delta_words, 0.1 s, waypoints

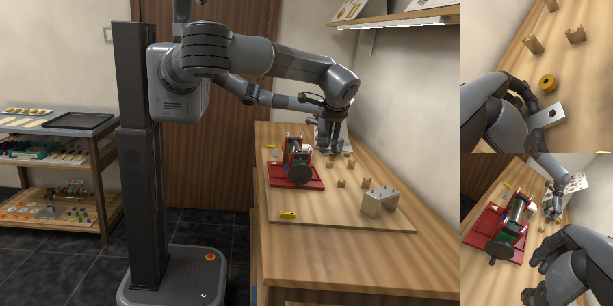R 289 296 840, 1 100 0, 31 -1 95, 31, tips 16 23 124, 26 70 124, 6 70 125, -15 71 121. L 502 523 1331, 1 100 -1, -60 1 80, 9, tips 17 -27 107, 25 -61 109, 6 -44 74, -13 -41 66. Base. Camera 1283, 2 37 93, 100 -4 0

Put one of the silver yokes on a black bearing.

R right 1 away 1 ccw 1 open 1t500499500i500500500m500500500r500499500 L down 1 tipaway 0 close 9t501494498i499507497m500500497r500500497 B500500500
